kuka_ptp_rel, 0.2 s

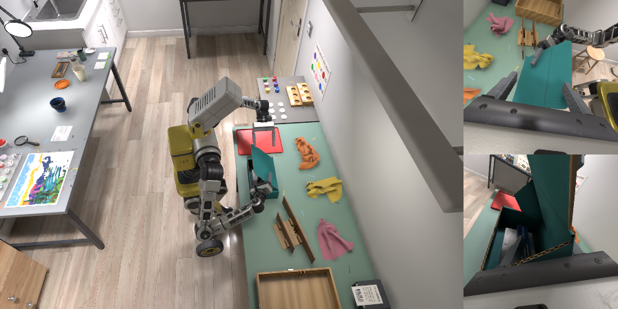R joints -25 33 10 127 -78 54 -107, 343 -159 123, 47 86 -19, 73 -25 64, 66. L joints 64 27 -51 112 -83 76 -22, 365 -45 260, -12 -76 -64, -99 16 1, 91. Torso joints 401. Base. Camera -22 -977 1458, 13 60 -79, 97 -23 -1

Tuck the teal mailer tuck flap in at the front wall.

R: PTP_REL {A1 0.00, A2 0.01, A3 -0.04, A4 0.08, A5 -0.09, A6 -0.05, A7 0.08}
R: GRIP(56.3)
L: PTP_REL {A1 -1.34, A2 -1.39, A3 -2.36, A4 2.60, A5 -3.65, A6 -2.21, A7 2.94}
